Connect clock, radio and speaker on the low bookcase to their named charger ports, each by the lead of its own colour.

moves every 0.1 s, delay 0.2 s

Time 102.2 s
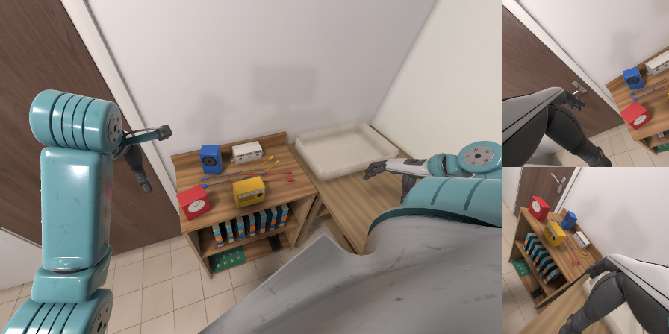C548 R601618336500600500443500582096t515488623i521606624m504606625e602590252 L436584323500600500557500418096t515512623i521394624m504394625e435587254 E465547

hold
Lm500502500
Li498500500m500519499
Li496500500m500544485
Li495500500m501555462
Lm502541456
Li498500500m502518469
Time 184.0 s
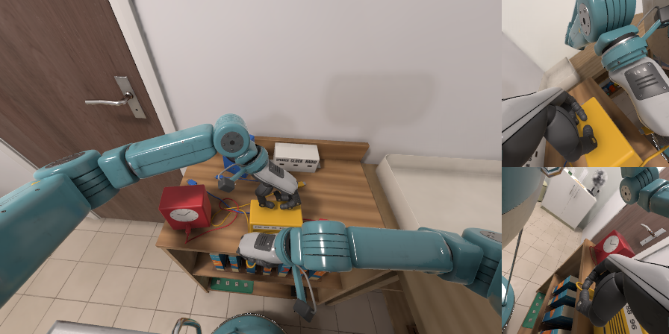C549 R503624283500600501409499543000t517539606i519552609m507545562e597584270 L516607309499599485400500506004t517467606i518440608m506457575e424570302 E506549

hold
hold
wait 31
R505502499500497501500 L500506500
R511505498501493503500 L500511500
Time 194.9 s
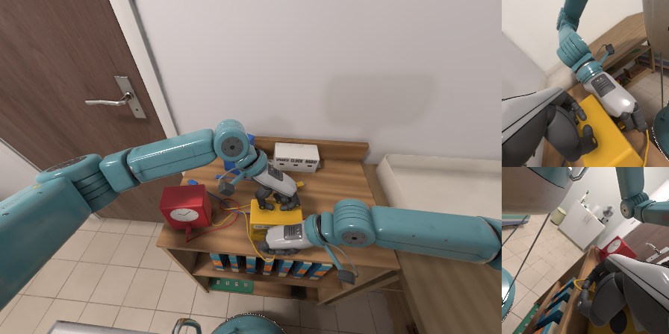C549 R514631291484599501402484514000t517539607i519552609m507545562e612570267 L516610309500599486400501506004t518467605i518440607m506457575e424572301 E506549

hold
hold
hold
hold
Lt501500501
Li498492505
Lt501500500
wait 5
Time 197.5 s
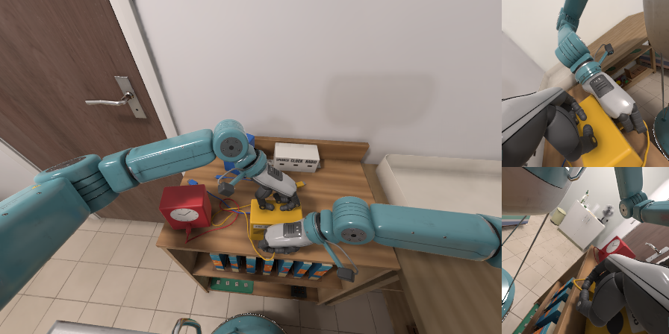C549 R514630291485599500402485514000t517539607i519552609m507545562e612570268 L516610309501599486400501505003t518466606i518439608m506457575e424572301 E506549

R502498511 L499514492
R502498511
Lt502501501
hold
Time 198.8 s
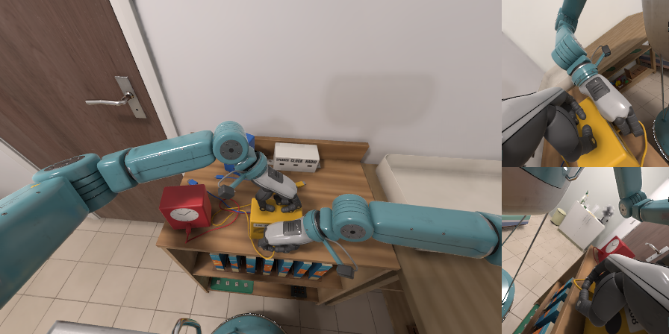C549 R514630292484599500402485514000t518539607i519552609m507545562e612569269 L516610308500599486400501505002t516465604i519440606m506457572e423571301 E506549

Lt502496500i500503500m500500497
Lt501500502i499500502m500500497
R502499507 L498509498t500503503i499498503m500500497
R502499506 L498508499t500504503i499496503m500500497
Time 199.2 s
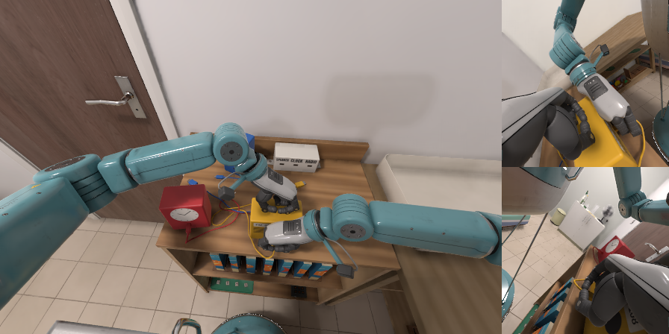C549 R514630292484599500402484514000t518539607i519552609m507545562e611569269 L516611308500599486400501505000t518460602i519445604m506457569e423571301 E506549

R501500505 L498506500t500505503
R501500503 L498505500t500505504m500499500
Li499496503m500500502
Lt500505503i499496503m500500503
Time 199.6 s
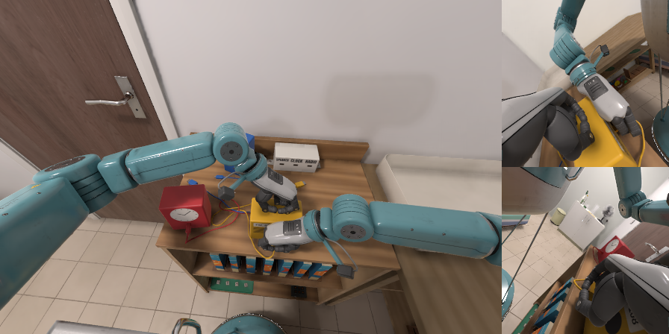C549 R514630292484599501402484514000t518539607i519552609m507545562e611570268 L516611308500599486400501506000t517460602i519445604m506456566e423571301 E506549

Lt500506503m500500503
Li499496503m500500503
hold
Lm500500502
Lm500500502
hold
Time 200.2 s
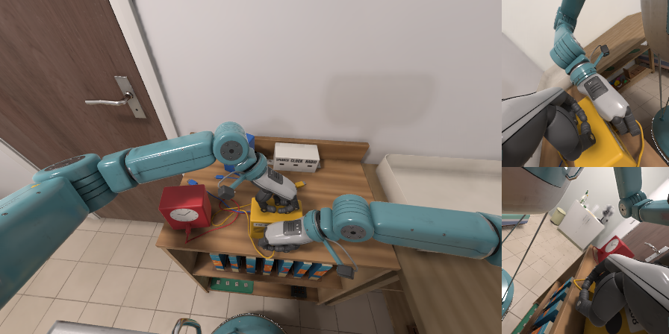C549 R514630292484599501402484514000t517539607i519552609m507545562e612569268 L516611308500599486400501506000t517462603i519444605m506457572e423571301 E506549

Li499496503
Lm500500501
hold
Rt504523483i505478481
R500500501t503519487i504482485m500499502 L499503499
Rt501508494i501494493m500499505 L500501500
R501500501t500496500i499507498m499499510 L500496500t500504503
Rt500492500i499510499 L500492500
Rt501491501i499510499 L500487501t500502501i499498501m500500502
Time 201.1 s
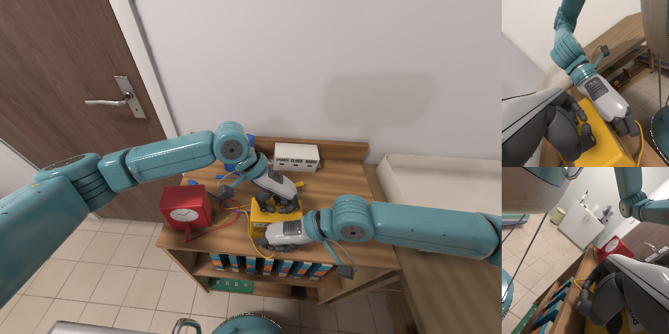C549 R514630292484599501402484514000t517538605i519556607m506544570e612570268 L516609307499599485400500506002t517466606i518441607m506457572e423571301 E506549

R500500499t500494501m500500502 L500486500i500499500
Rt500498500i500502500m500500502 L500489500i500499500
R500500499
Rt500501500i500499501m500500501
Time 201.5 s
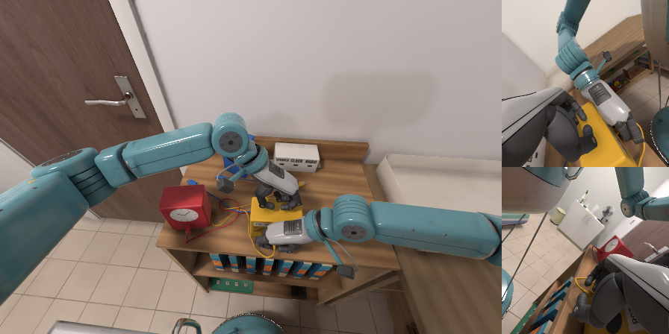C549 R514630292484599501402484515009t518531606i518564607m506544573e612569268 L516605307499599486400500506004t517467606i518439608m506457574e424568302 E506549

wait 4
R499500499
hold
hold
hold
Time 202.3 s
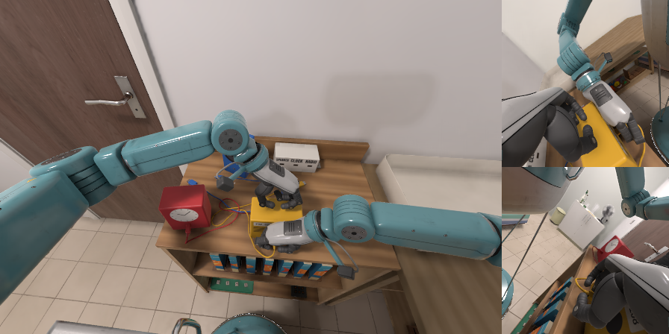C549 R514630292484599501402484515007t518531606i518563608m506544574e612570268 L516604307499599485400500506004t517467606i518439608m506457574e424568302 E506549

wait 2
R500494497t499495500i499504499 L501500507t500504500i499496500
R500487494 L502499515501500500500
R502476491501502499500t500496500 L503498525504497498500
R504467491502504499500 L504498533507494495500i500499500
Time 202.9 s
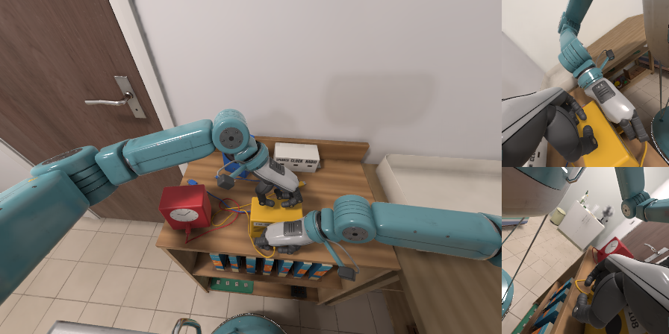C549 R514627291484599501402484515012t517528606i517566607m506544574e612569267 L516604311499599486400500506008t517470606i518436608m506457574e425568303 E506549

R509461503504507498500 L505498542510491493500
R515461517505510496500 L506498547512489493500
R519467530506513495500 L506498549513489493500
R521477539507515494500 L506497550514489493500e503498501
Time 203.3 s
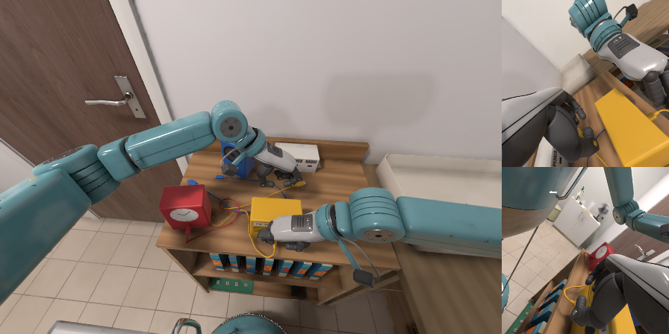C549 R519609294489599509404487526014t517527606i517567607m506544574e617563266 L519603331510600502401510492010t517471606i518435608m506457574e425568303 E506549

R522488544507515493500 L506497550514489493500
R522497547507514493500 L506497550515489494500
R520504548507514493500e495497508 L507498550515488494500
R519510548506514493500 L507498549514488495500
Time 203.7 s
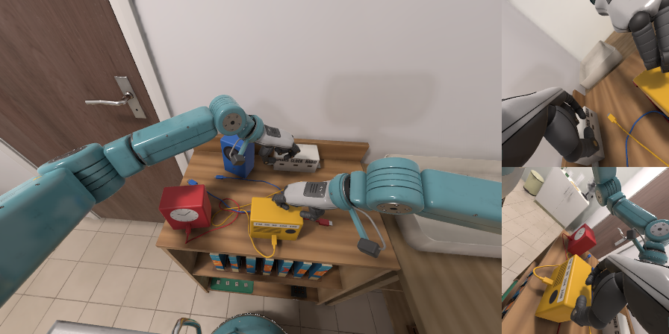C549 R528605311501598519410492543014t517527606i517567607m506544574e617558267 L521602351516596521404520481010t517471606i518435608m506457574e428568303 E506549

R518515547506513493500 L506498544513490496500
R517519546506513493500 L505498538511492497500
R516524544505513493500 L504498529507495498500
R514528540504512493500 L503498519
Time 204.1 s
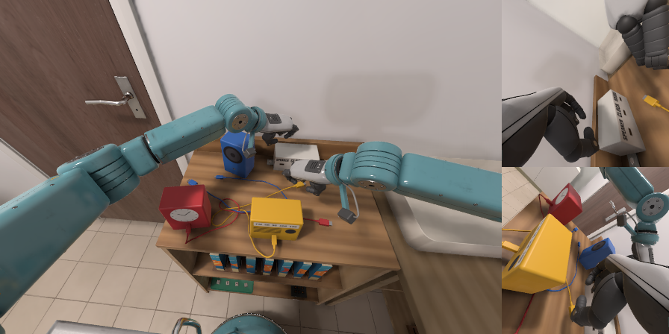C549 R536611332515595526420497560014t517527606i517567607m506544574e613560272 L524601370517590540409530472010t517471606i518435608m506457574e435568304 E506549

R511531532503509494500 L501499509
R507532522503506496500 L500500503
R503526512502504498500e490511504
R501519504501501499500
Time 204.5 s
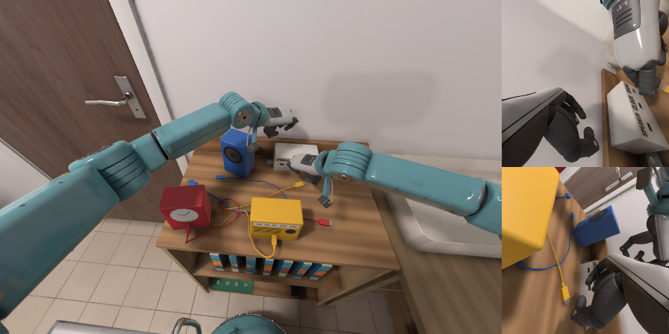C549 R542623346527593527429500571014t517527606i517567607m506544574e606567276 L525601376517589543410532471010t517471606i518435608m506457574e438567305 E506549

R500510501
hold
hold
hold
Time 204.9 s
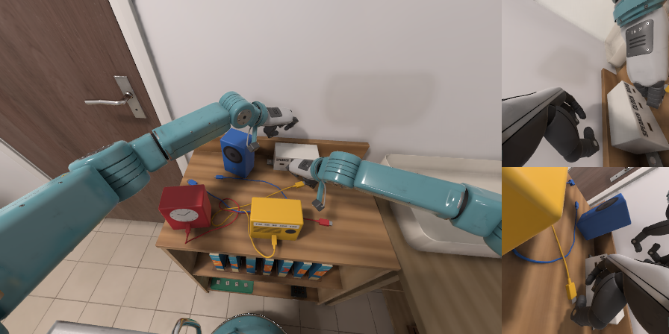C549 R542628347528592527430500571014t517527606i517567607m506544574e604568276 L525600376517589543410532471010t517471606i518435608m506457574e438567305 E506549

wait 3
R499507500499500500500
R497514501499499501500
R497517501
R498515501
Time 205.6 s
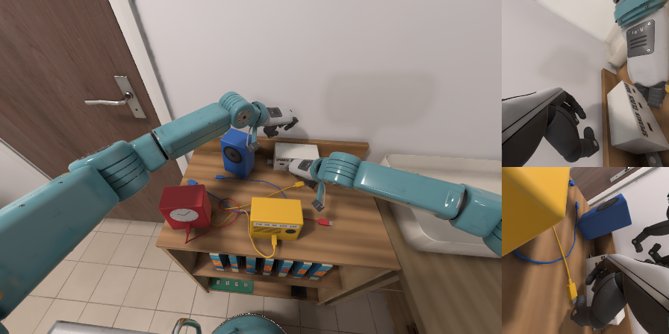C549 R542630347528592526430501571014t517527606i517567607m506544574e603570276 L525600376517589543410532471010t517471606i518435608m506457574e438567305 E506549

R499512501
R499509500
R500505500
hold
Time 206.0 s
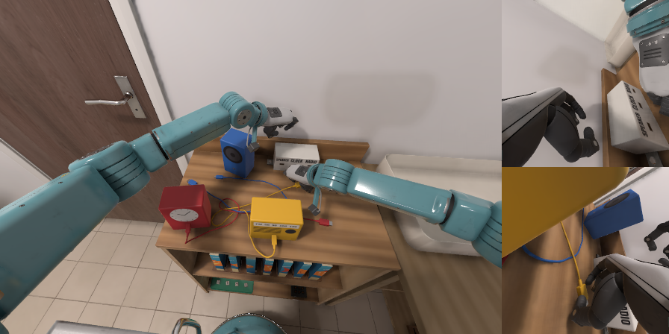C549 R541636347527593527429500571014t517527606i517567607m506544574e601572276 L525600376517589543410532471010t517471606i518435608m506457574e438567305 E506549

Ri500501501
R500502500499500500500
hold
Rt500499500
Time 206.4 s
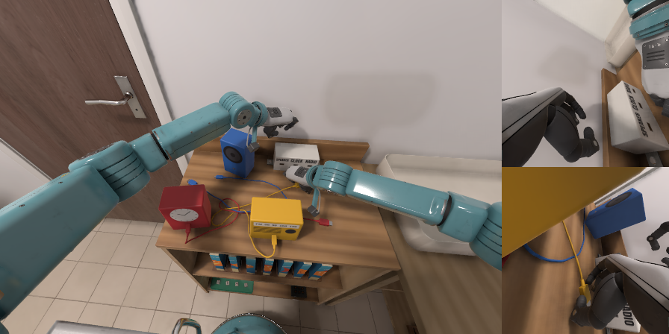C549 R541636348527593526429500571014t517527606i517567607m506544574e601572276 L525600376517589543410532471010t517471606i518435608m506457574e438567305 E506549

Rt500503500i500498501
Rt500505500i500496501
hold
R501502499i500495500
Rt500502500i500495500
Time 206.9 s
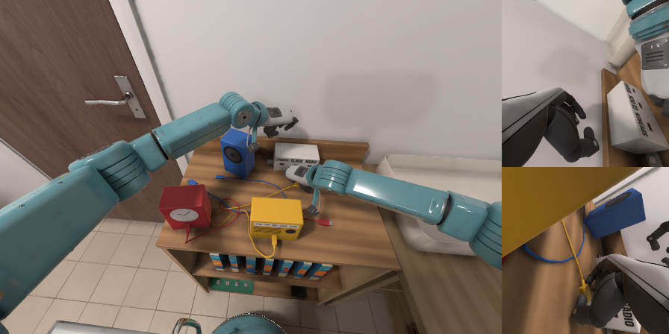C549 R541636348526593526429500571009t517530606i518564608m506544574e601572276 L525600376517589543410532471010t517471606i518435608m506457574e438567305 E506549

Rt500501498i500496498m500500499
Rt501510494i502490494m500500497
Rt503519490i504483490
Rm500500497
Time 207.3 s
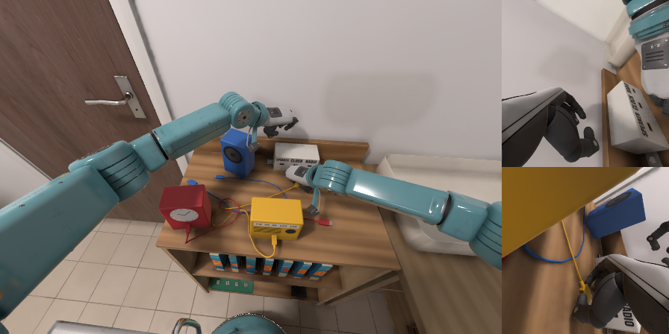C549 R541636348527593526429500571007t517531605i518561606m506544572e601572276 L525601376517589543410532471010t517471606i518435608m506457574e438567305 E506549

Rt503516492i503485494m500500497
Rt502519490i503484492m500500497
Rt503521488i504482489m500500497
Rt503521487i501481488m500500497
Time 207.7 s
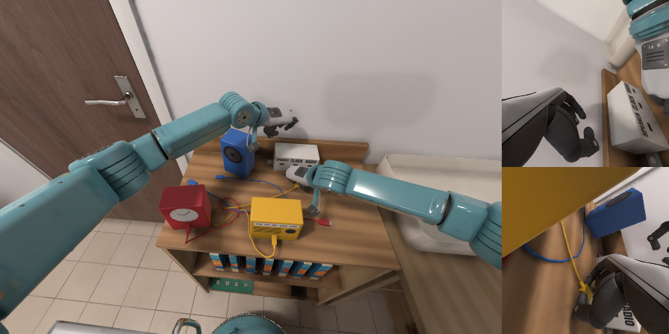C549 R541636348527593526429500571005t517532606i521561607m506544569e601572276 L525600376517589543410532471010t517471606i518435608m506457574e438567305 E506549

Rm500500497
Rm500500497
Rm500500497
hold
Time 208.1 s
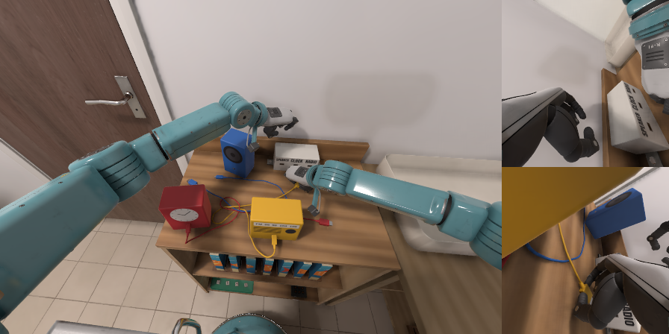C549 R541636348527593526429500571006t517532606i518561607m506544565e601572276 L525600376517589543410532471010t517471606i518435608m506457574e438567305 E506549

Rm500501498
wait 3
R503497500500494500500 L500501494497503499500
R505493500500487500500 L499503487493506497500
R505491501500483500500t504520487i504482489 L498505482489508496500
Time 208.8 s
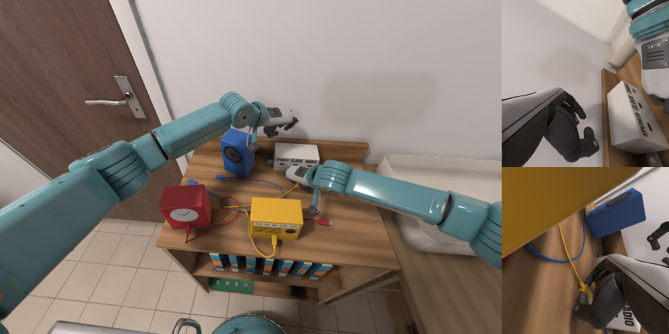C549 R541636347526593526428501570006t517532607i518561607m506545562e602571276 L525600375518589543410532471010t517471606i518435608m506457574e438567305 E506549

R504491501500482500500t503516490i503485492m500501499 L498506480487510496500
R506492501500482500500t502512493i502489495m500501498 L498509481486511495500
R507493500499482500500t501509495i502492496m500501499 L498513483485511495500
R508493500499481500500e505477505 L499514485488509496500
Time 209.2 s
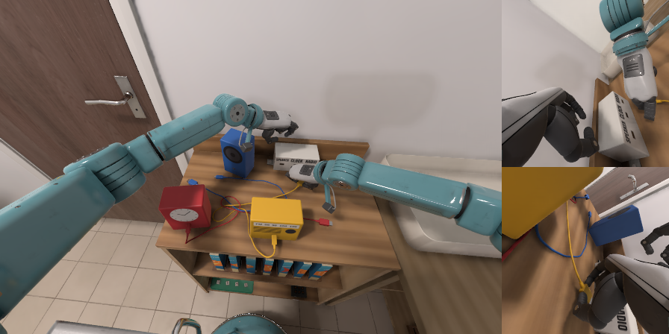C549 R543632348518593533412501547006t518532607i518561608m506546561e607564276 L524604366529593522408533479010t517471606i518435608m506457574e436569304 E506549

R508494501500481500500m500499501e503481504 L500512489491507498500
R509495501500482500500t501511493i501489494 L499508494495504499500
R509497501500482500500t501509495i501491496
R510497501500483500500 L500501500
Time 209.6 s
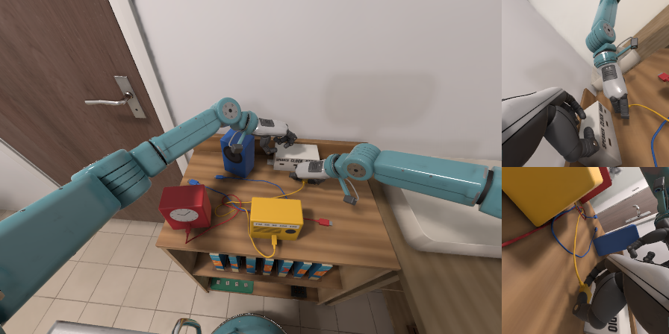C549 R546630348510593536403501525006t518532606i519561608m506545562e608557277 L524608361534594506407534484010t517471606i518435608m506457574e439571303 E506549

R509497500500485501500
R506498500500491501500m500500501
R502500500500496500500
R500500500
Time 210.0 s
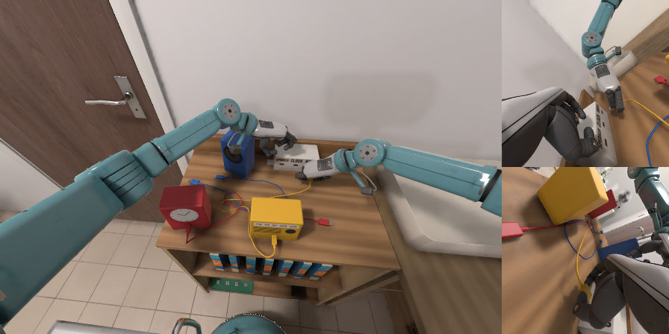C549 R550629349501593537400500502006t518532606i519561608m506545562e609560276 L524609360534594505407534484010t517471606i518435608m506457574e439572303 E506549

hold
hold
hold
hold
